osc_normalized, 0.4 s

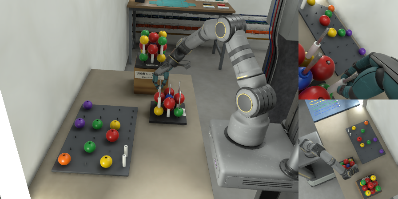R 383 -323 121, 3 6 -100, 93 35 5, 4, tips 13 30 104, 18 51 105, 4 42 104. Base. Camera 396 811 747, 3 -85 -53, -100 -6 4

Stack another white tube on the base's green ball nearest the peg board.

[0.004, 0.000, -0.004, 0.000, 0.000, 0.000, 1.00, 0.000, 0.000, 0.000, 0.000, 0.000, 0.000, 0.000, 0.006, 0.000, 0.000, 0.000, 0.000]
